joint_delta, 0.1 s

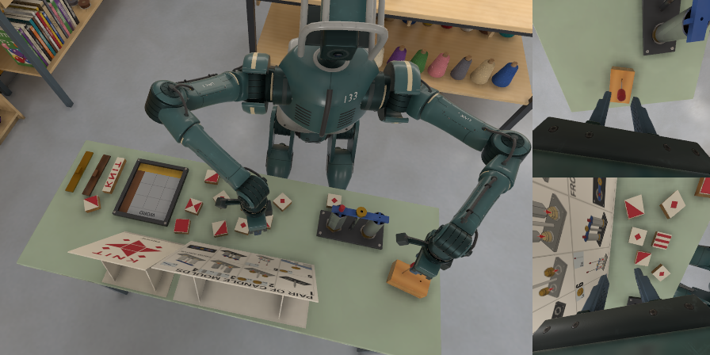R joints 127 37 -126 105 -64 73 130, 444 -177 973, 0 0 -100, -97 -26 0, 46. L joints 105 46 -102 86 99 -91 101, 518 275 964, -1 3 -100, -89 46 2, 35. Torso joints 341. Base. Camera 774 -107 1890, -46 -5 -88, -9 100 -1

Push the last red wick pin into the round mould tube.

L483502497504489517503500 B500500500
